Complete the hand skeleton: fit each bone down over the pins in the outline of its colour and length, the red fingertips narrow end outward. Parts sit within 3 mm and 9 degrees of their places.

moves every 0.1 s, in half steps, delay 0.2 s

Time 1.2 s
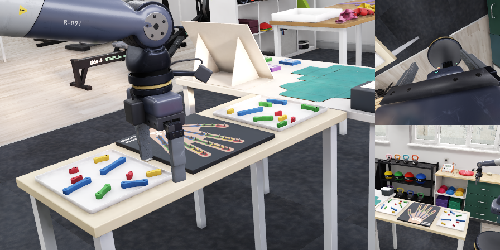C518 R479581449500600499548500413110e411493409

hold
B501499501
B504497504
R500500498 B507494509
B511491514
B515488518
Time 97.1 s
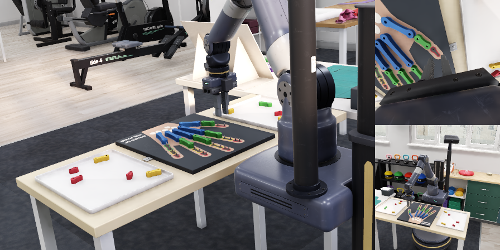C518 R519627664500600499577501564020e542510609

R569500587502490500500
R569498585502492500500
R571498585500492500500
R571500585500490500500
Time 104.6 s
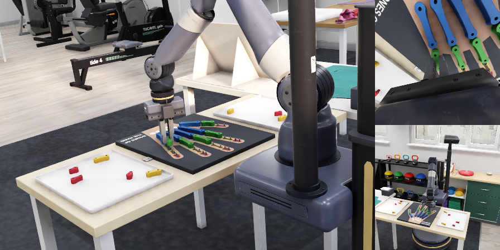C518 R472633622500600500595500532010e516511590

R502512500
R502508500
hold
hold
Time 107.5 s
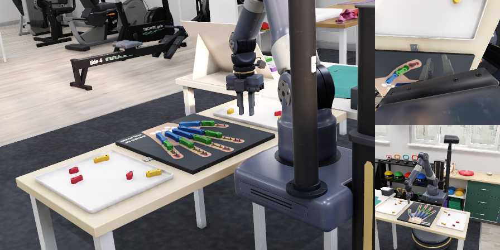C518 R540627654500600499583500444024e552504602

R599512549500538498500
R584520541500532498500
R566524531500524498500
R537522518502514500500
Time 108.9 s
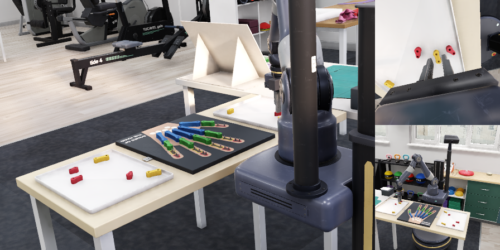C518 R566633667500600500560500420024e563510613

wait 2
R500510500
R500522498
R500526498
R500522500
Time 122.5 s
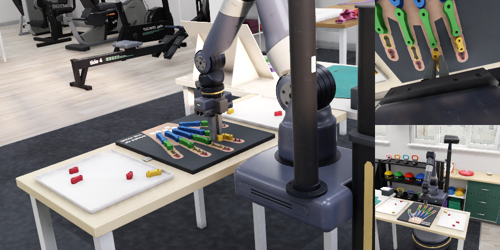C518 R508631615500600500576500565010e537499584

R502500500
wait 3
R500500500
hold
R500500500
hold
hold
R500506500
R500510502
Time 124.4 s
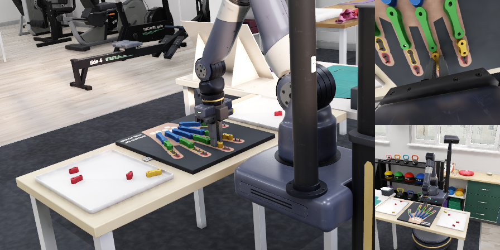C518 R508636615500600500576500565010e533502588

R502500500500500500509
hold
hold
hold
hold
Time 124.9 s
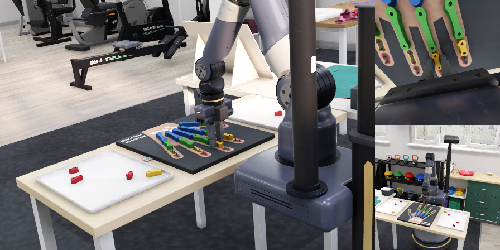C518 R508636615501600500576500565019e533502588

R500488500
R500478500
R498468498500498500500
R491466490500494500505
R472468475500478500500
R452474460500462500500
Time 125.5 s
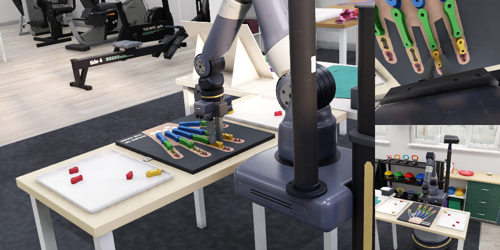C518 R507631614501600500575500566019e537499584

R436486447500450500500
R429496437500444502500
R427500437500444502500
R427500437498442500500
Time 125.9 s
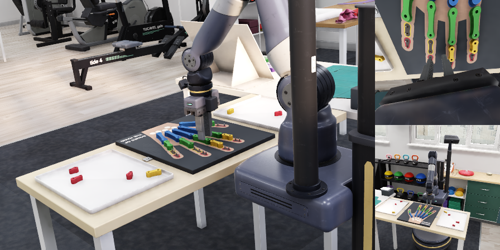C518 R496627605501600500552499586024e534499577

R427500437498442500500
R426502435500442502500
R427506437500444502500
R431512440498444500500
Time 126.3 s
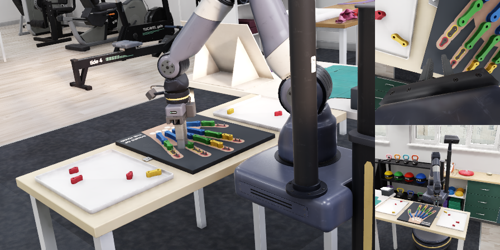C518 R479627592501600500511499599024e525501572

R440520449498452500500
R454524460500464502500
R475520478500480502500
R491514492500492502500
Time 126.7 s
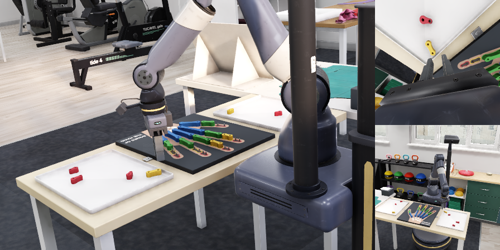C518 R465630580501600500473500596024e514506568

hold
hold
hold
R502500500
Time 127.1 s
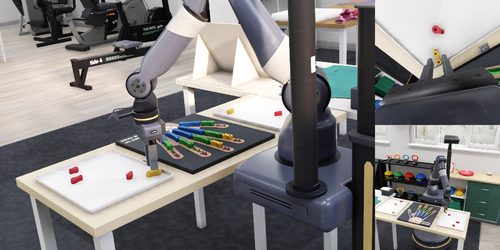C518 R462633578500600501466500594024e513507568

R502502500
R504510501
R504518501
R502524500
R502524500
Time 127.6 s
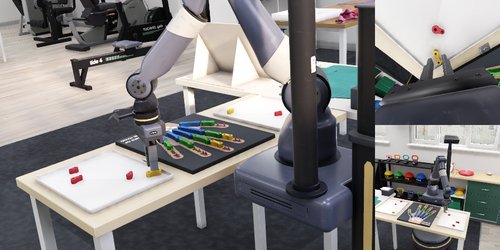C518 R463634578500600500467500594024e511508569

R502514500
hold
hold
R502498500500500500476
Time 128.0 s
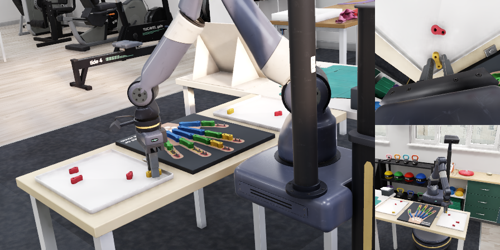C518 R463639578500600500467500594024e509510569

hold
hold
hold
hold
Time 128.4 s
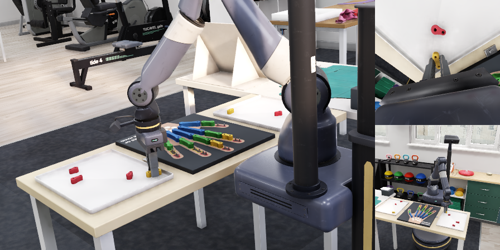C518 R463638578500600500467500594013e509510569

hold
R502486502
R502472502
R504460503500504500500
R509456508500510500500
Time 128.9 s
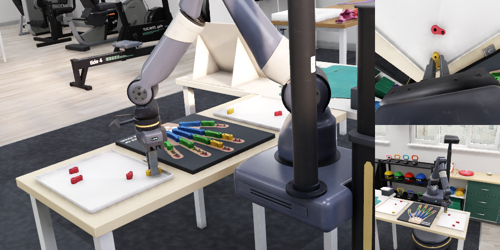C518 R463636578500600500467500594012e511509569

R526460527500530500500
R543468546498552500500
R553480558500568500500
R558492564500576500500
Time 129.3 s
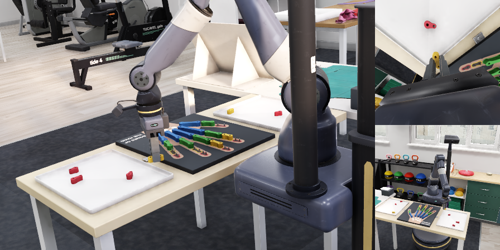C518 R468628584500600500488500599012e519504570

R562500567500578500500
R564502567500580500500
R562504567502578498500
R560508565502576498500
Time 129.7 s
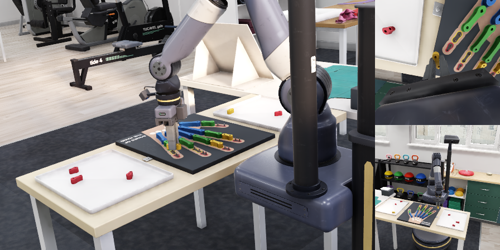C518 R481627597500600499545501589012e527501576

R552514555500566500500
R539518543500550500500
R524518524502528500500
R511512508502510500500
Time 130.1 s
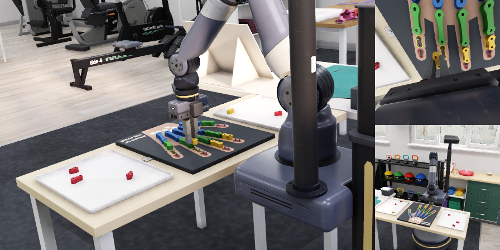C518 R492630609500600499582500557012e530501582

R502504502500502500500
hold
R500500500
hold
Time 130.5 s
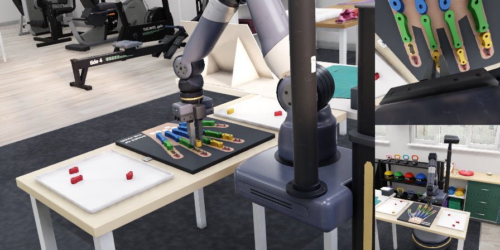C518 R493632610500600500585500553012e529502583

hold
R502504498
R502510498
R502514500
R502514500
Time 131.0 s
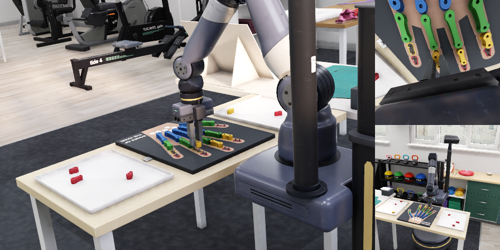C518 R493633610500600500585500553012e528502584

R502514500
R502512500
R502508500
hold
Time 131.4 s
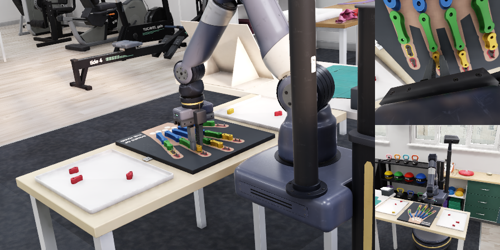C518 R493636610500600500585500553012e526504585

hold
R500500500500502500510
R500500500500502500509
hold
hold
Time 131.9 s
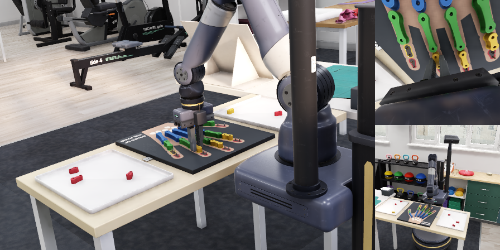C518 R493636610500600500585500553012e526504585

hold
hold
hold
hold
hold
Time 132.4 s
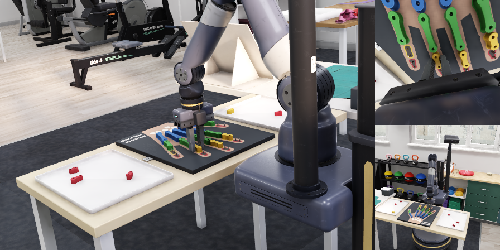C518 R493636610500600500585500553021e526504585

R502488500
R502478500
R503470505
R506464513500504500503
R514466537500514500500
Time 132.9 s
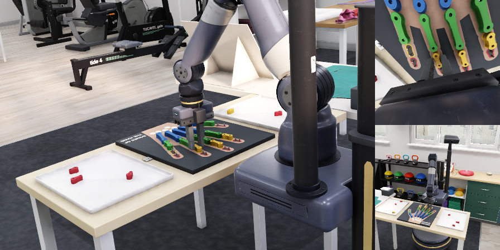C518 R493633610500600500585500552021e529502584

R524474563500524500500
R531486584500532500500
R533496595500536500500
R534500597500538500500
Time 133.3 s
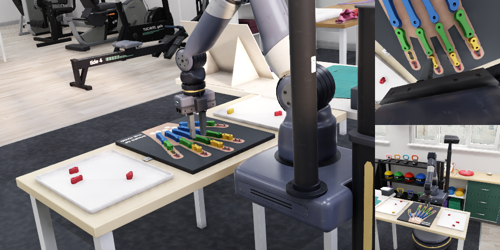C518 R496627620500600500591500541024e534501587

R536500597502538498500
R536500597502538498500
R534500599500538500500
R535500595500538500500
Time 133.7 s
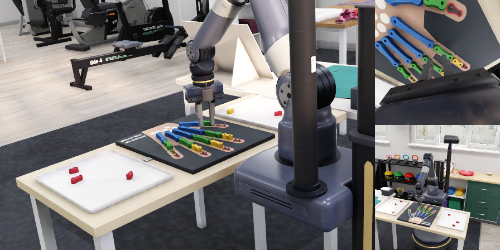C518 R504627641500600500599500514024e536505597

R535500595502538500500
R533498595502536500500
R535498595500536498500
R535500595500538498500
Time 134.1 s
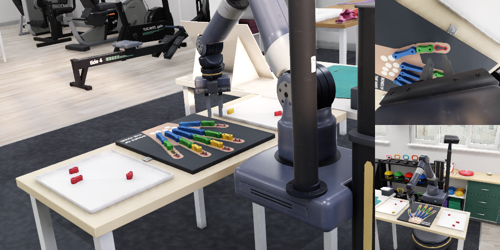C518 R512627662500600500599500485024e538511609

R533502595502536500500
R533506595502536500500
R533510593502536500500
R530518578500532500500
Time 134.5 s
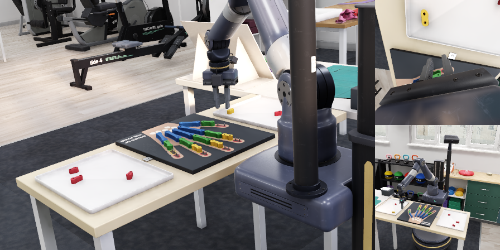C518 R519627683500600499591499458024e541519621

R523524559500524500500
R512522535502514500500
R504514513
hold
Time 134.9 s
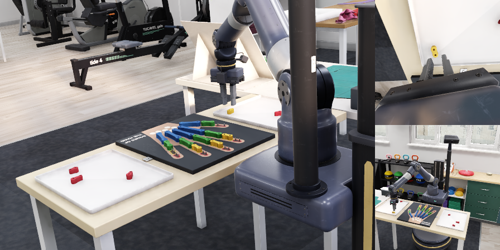C518 R525632698500600499580499440024e543529630

R500502498
hold
hold
hold
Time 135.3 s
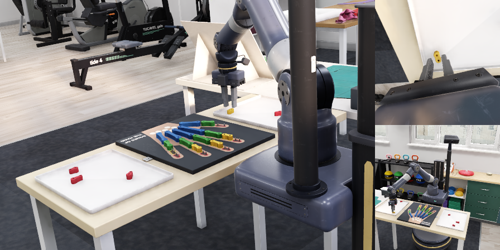C518 R525633699500600500579500439024e543529630

hold
R500496498
hold
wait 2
R500510498
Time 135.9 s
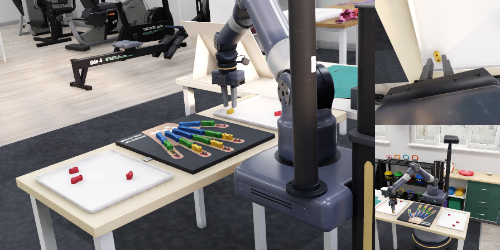C518 R525633699500600500580500439024e543529630

R500520498
R500524498
R502522498
R502512498
hold
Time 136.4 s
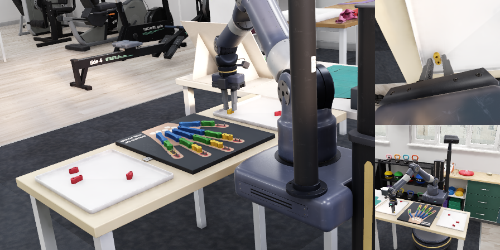C518 R525637699500600500580500439024e542532632

R500498498
R500500498500500500476
hold
hold
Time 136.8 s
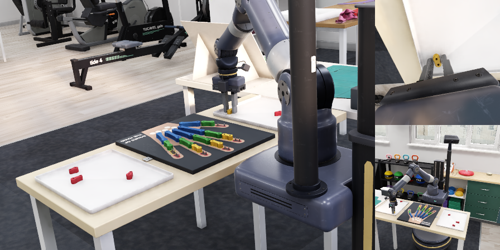C518 R525638699500600500580500439019e542532632

hold
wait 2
R500484498
R500472498
R499460494
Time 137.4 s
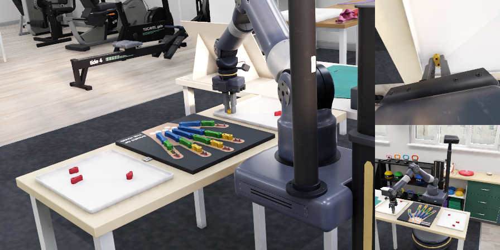C518 R525637699500600500580500439015e542531631

R494454487500496500500
R480458462500488500500
R466468436500480500500
R457480416500474500500
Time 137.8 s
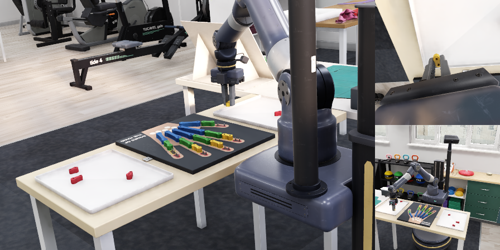C518 R523629695500600500582500443015e542525627

R453492407500470500500
R449498404498468500500
R447498404498468500500
R449498402500468500500
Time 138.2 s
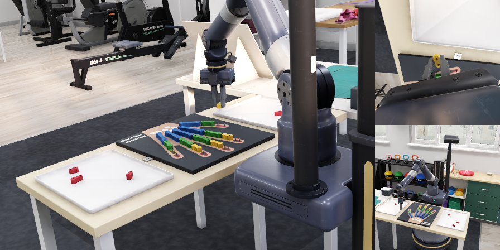C518 R512627676501600500592499462015e537516615

R449498402500468500500
R449500402498468502500
R449500402498468502500
R449498404500468500500
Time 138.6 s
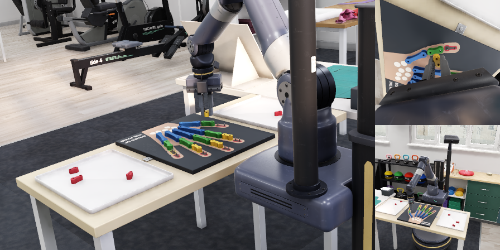C518 R500627655501600500599499486015e532510604

R447498402500468500500
R449500404498468502500
R449500404498468502500
R449502402500470500500
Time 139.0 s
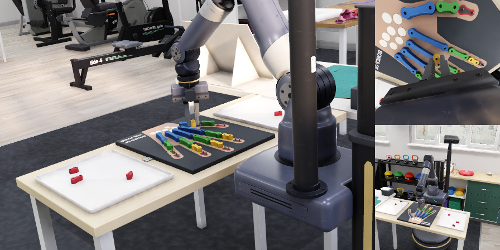C518 R489627635501600500599499510015e528506594

R451508407500470500500
R459514420498474502500
R469518440498480502500
R484516465500488502500
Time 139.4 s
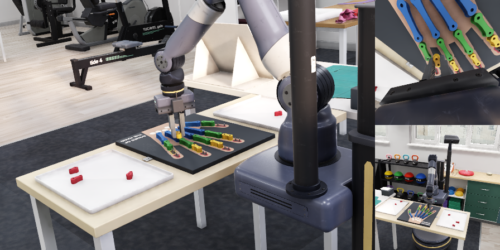C518 R478629615501600500595499532015e522505585

R494512487
R500506498
hold
hold
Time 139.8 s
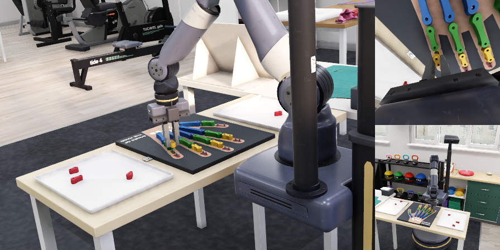C518 R475631611500600500593500537015e520506584

hold
hold
hold
R502500502
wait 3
R504504501
R504510501
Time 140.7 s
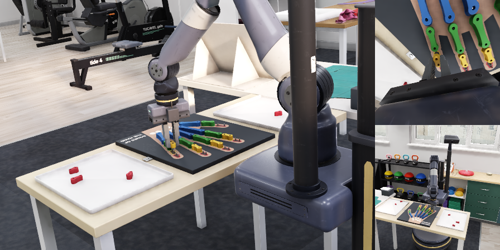C518 R475632611500600500593500536015e520507584

R502514500
R500512500
R502512500
R502514500
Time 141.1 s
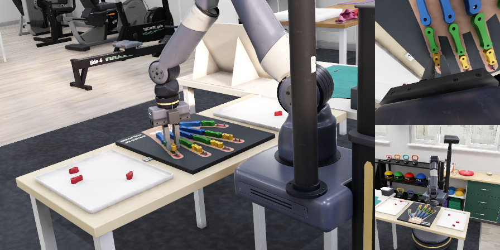C518 R475634611500600500593500536015e518508585

R502510500
hold
hold
R502500500500498500510
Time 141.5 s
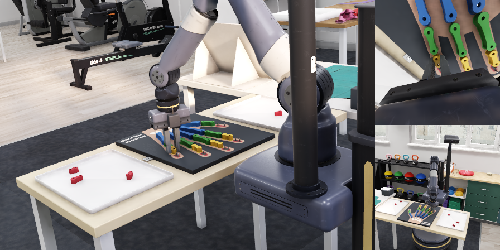C518 R475636611500600500593500536015e517509586

R502500500500498500507
R502498500500500500500
hold
hold
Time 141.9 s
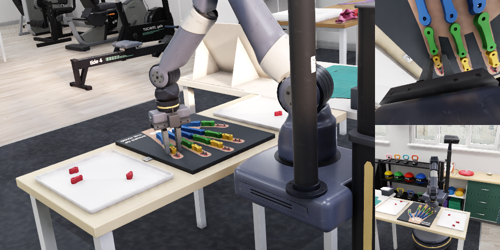C518 R476636611500600500593500537022e517509586

hold
R500488500
R500478500
R498468498500496500500
R491464494500490500500
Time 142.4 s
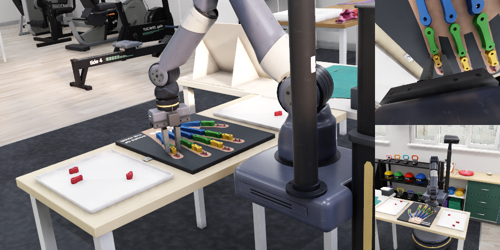C518 R475634611500600500593500537022e518508585

R466466482500470500500
R441474468500448500500
R420486458500432500500
R410496455500424500500
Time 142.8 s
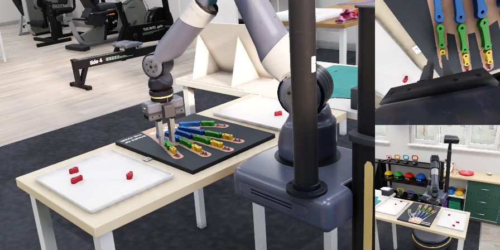C518 R468627607500600500583500556022e518506581

R407500452500420500500
R407500452500418500500
R409500452500420502500
R409498452498420502500
